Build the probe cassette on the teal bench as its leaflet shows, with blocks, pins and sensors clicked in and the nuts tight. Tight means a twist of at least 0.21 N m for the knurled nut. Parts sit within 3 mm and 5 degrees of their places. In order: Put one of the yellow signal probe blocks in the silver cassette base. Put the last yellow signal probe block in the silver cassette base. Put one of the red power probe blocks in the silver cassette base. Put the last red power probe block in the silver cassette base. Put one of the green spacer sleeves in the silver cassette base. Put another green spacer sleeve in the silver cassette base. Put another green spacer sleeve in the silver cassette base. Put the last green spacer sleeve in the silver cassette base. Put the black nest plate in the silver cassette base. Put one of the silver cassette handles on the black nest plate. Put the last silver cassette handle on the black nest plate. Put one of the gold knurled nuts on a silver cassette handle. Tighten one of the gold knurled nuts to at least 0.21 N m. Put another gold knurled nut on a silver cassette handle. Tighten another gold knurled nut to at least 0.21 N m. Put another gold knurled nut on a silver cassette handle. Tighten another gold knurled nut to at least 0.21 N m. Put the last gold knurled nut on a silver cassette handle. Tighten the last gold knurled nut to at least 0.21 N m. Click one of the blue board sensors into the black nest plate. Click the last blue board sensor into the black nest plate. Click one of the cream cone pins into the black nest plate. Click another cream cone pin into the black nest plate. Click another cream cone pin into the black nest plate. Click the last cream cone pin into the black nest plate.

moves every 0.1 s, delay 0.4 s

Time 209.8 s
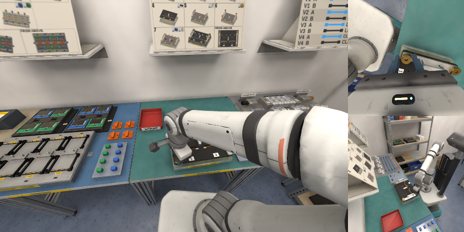C543 R503621308500600499449501586034e553520243

R500500500500501501500
hold
hold
R500500500500500500500
hold
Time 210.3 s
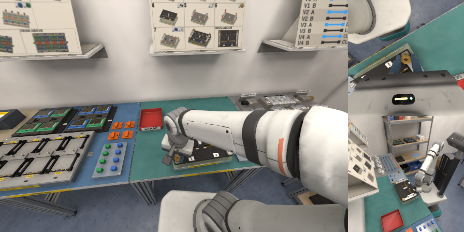C543 R503621308501600499404501529027e553520243

hold
R500499500500521500500
R500499500500543500500
R500499500500552500500
R500499500500552500500
R500499500500553500500
R500499500500553500500
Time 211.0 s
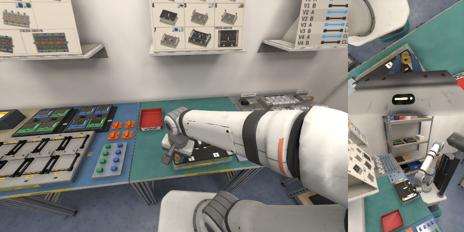C543 R503621308500600499409500540027e553520243

R500499500500553500500
R500499499500553500500
R500499499500553500500
R500499499500553500500
R500499499500553500500
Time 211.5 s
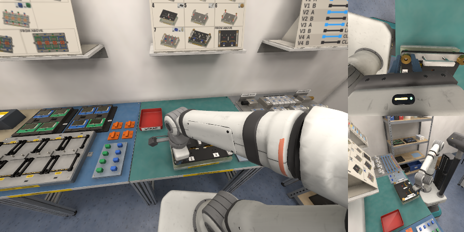C543 R503621308500600500481500598027e553520243

R500499499500553500500
R500499499500552500500
R500499499500552500500
R500499499500553500500
R500499499500553500500
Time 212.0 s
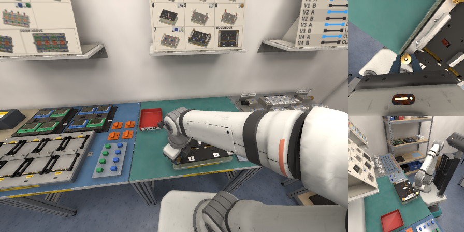C543 R503621308500600500563500578027e553520243

R500500499500553500500
R500500499500553500500
R500500499500553500500
R500500499500553501500
R499500499500553501500
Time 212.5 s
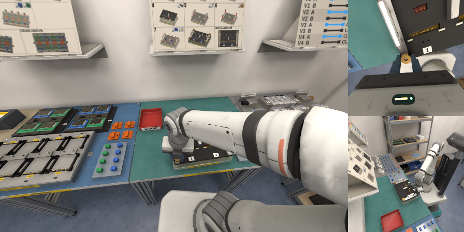C543 R503621308500600500599500484027e553520243

R499500499500553500500
R499500499500553500500
R499500499500553501500
R499500499500553501500
R499500499500549501510
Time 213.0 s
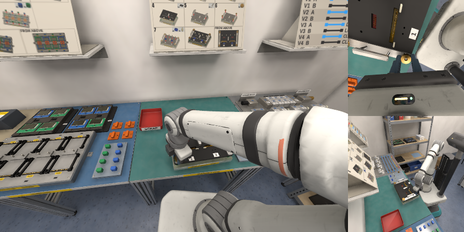C543 R503621308500600500542500409027e553520243

R499500500500529500508
R499500500500505500500
R500500500500478500500
R500499499500458500500
R500499500500449500500
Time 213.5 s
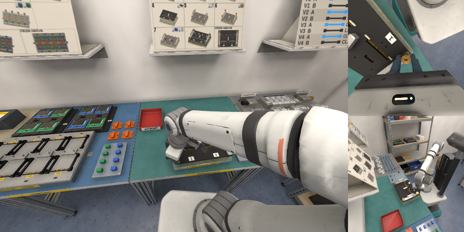C543 R503621308500600500451500413027e553520243

R500500500500447500500
R500500500500447500500
R500500500500447500500
R500500500500447500500
R500500500500447500500
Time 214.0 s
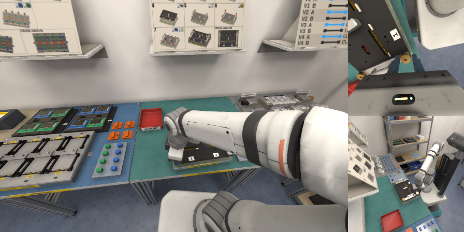C543 R503621308500600500491500400035e553520243

R500500500500447500500
R500500500500447500500
R500500500500448500500
R500500500500448500500
R500500500500447500500
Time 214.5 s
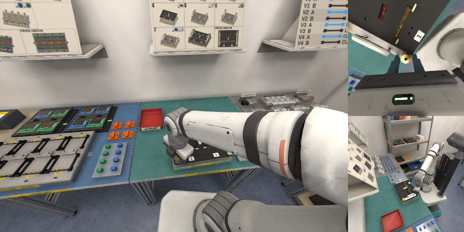C543 R503621308500600500577500436035e553520243

R500500500500447499500
R500499500500447499500
R500499500500447500500
R500500500500448500500
R500500500500448500500
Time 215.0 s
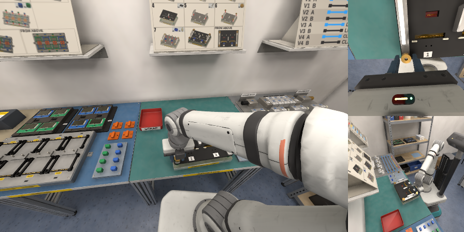C543 R503621308500600500598500517035e553520243

R500500500500447500500
R501500500500447500500
R500500500500447500500
R500500500500447500500
R500500500500447500500
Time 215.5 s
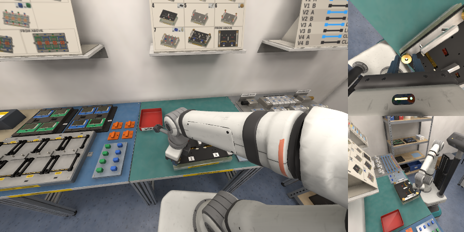C543 R503621308500600500533500594035e553520243

R500500500500448500500
R500500501500448500500
R500499500500451500465
R500499500501470500500
R500500500501491500500
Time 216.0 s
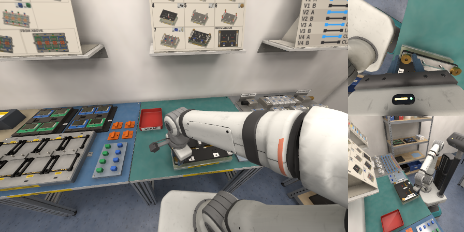C543 R503621308500600499441501580035e553520243

R500500500500501500500
hold
hold
hold
hold
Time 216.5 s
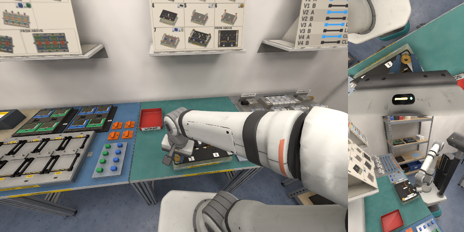C543 R503621308500600500404500529027e553520243

R500500500500522500500
R500500500500544500500
R500500500500554500500
R500500500500554500500
R501501500500554500500
R501501500500554500500
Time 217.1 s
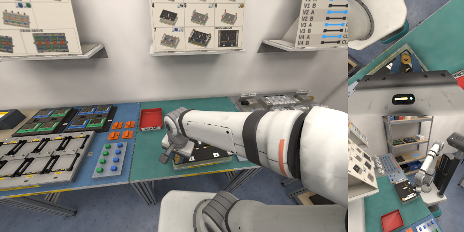C543 R503621308500600500409501541026e553520243

R501501500500554500500
R501501500500554500500
R501501500500554500500
R501501499500554500500
R501501499500554500500
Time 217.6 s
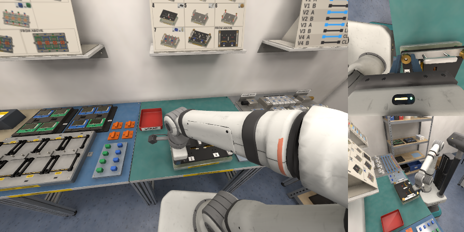C543 R503621308500600500493501600026e553520243

R501501499500555500500
R500501499500555500500
R500501499500554500500
R500501499500554500500
R500501499500554500500
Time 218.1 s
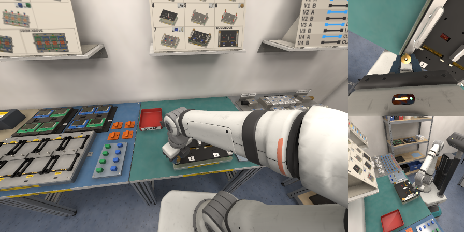C543 R503621308500600500580500561026e553520243

R500501499500554500500
R500501499500554500500
R499501499500554500500
R499501499500553500500
R499501499500547501500
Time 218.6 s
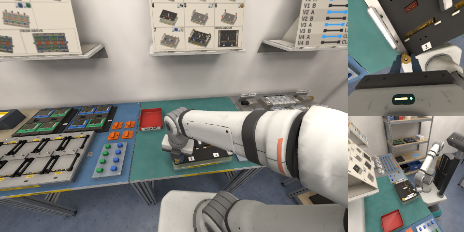C543 R503621308500600500594499467026e552520243

R499501499500539501500
R499501499500531500500
R499501499500524500500
R499501499500518500500
R499501499500514501500
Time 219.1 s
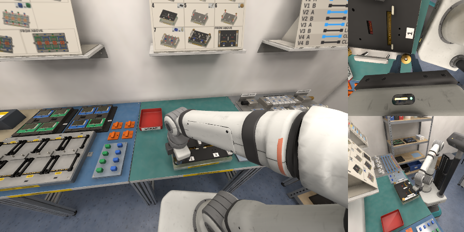C543 R504621308500600500531499405026e552520243

R499501500500509501500
hold
R499501500500501500500
hold
R500500500
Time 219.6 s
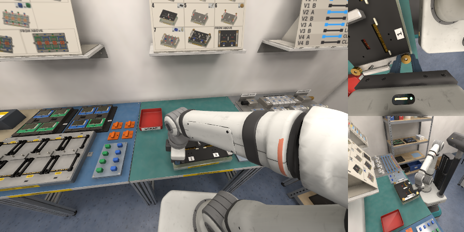C543 R503621308500600500496500400026e552520243

hold
hold
hold
R500500500500500500510
R500500500500500500509
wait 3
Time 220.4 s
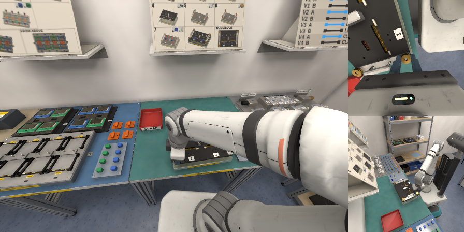C543 R504621308500600500494500400026e553520243

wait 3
R500493500
R501486500
R508481501
R518480504500498500500
R533483507500494500500
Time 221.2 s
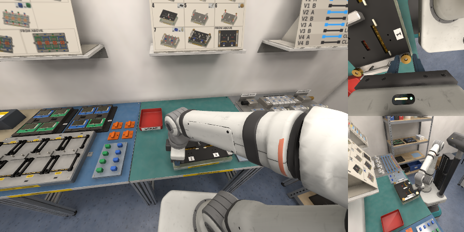C543 R504621308500600500494500400035e553520243

R546488510500489500505
R553493511500482499500
R556495512500476499500
R557498512500473499500
R558499512500473498500
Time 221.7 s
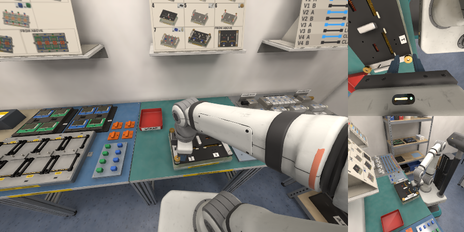C543 R509613309500600500497500400035e554522235

R557500512500472498500
R557500512500472499500
R557500511500472499500
R558499512500472498500
R557500512500472498500
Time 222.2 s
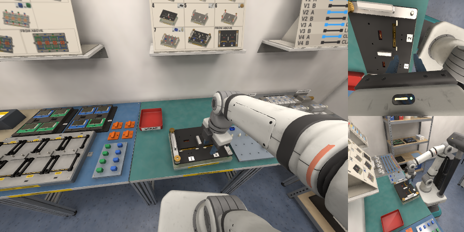C543 R536610316499600499534500406040e539522229

R557500512500472499500
R557500511500472499500
R557500512500472499500
R556501512500472499500
R556504512500472499500
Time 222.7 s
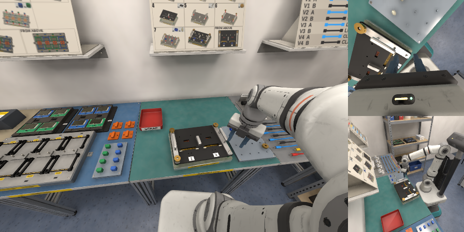C543 R568610323499600499578500438040e531519245

R554511511500473499500
R550519511500475499500
R540527509500480499500
R528532506500486499500
R516531503500492499500
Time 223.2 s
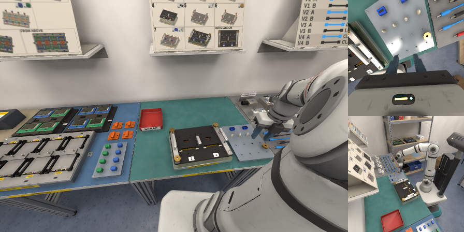C543 R597610329499600500599501484040e542517264

R508527502500496499500
R503520501
R501512500
R500505500
hold
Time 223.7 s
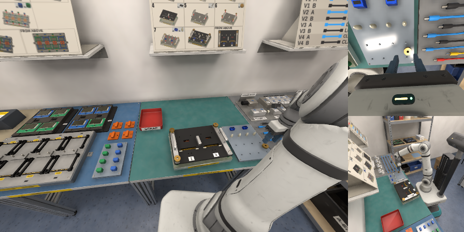C543 R615621333499600499599501514040e557520278

hold
R500506500
R500511500
R500512501
R500508501
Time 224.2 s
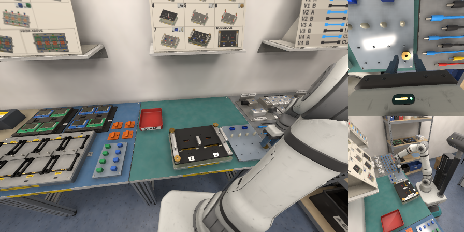C543 R616629333500600499599501516040e559521280

R500505500
hold
hold
R500499500501500500460
hold
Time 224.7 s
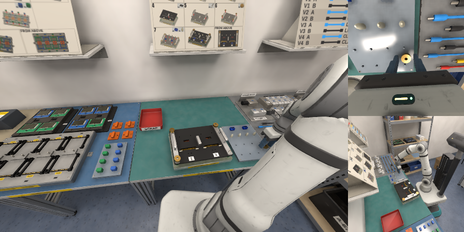C543 R616633334500600499599500516040e561522282

hold
hold
hold
hold
hold
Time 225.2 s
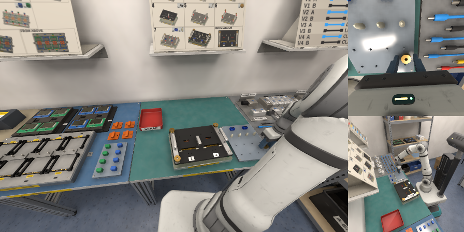C543 R616633333500600500599500516034e561522282

hold
R500496500
R500491500
R496484499500499500500
R491480497500496500500
R482478495500484500500
R474480493500472500500
